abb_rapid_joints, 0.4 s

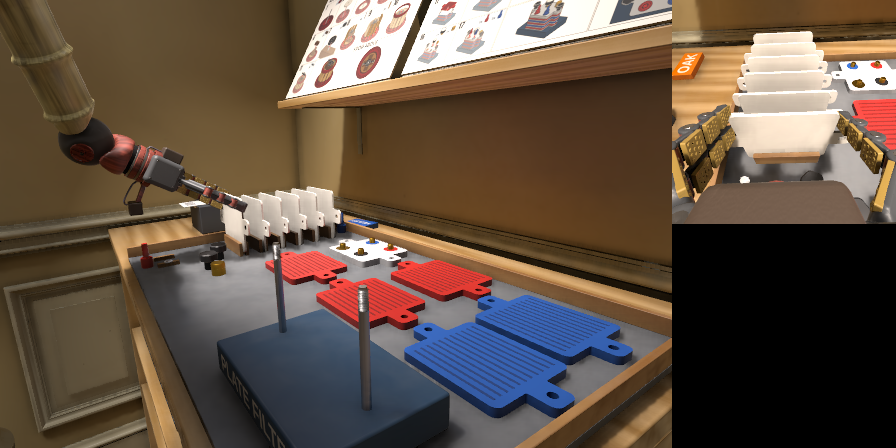R joints -68 31 85 34 -101 49 146, 476 545 112, 85 14 -50, 16 -99 0, 119. Torso joints 426. Camera 350 -313 252, 38 90 -23, 92 -39 -4
MoveAbsJ [-67.6,31.2,84.8,34.1,-101.5,48.6,145.9], vmax, fine, tool0;
g_MoveTo 119.0;
Set_torso [425.9];

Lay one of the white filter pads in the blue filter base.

MoveAbsJ [-64.6,21.8,84.0,42.7,-94.4,40.6,138.2], vmax, fine, tool0;
g_MoveTo 115.0;
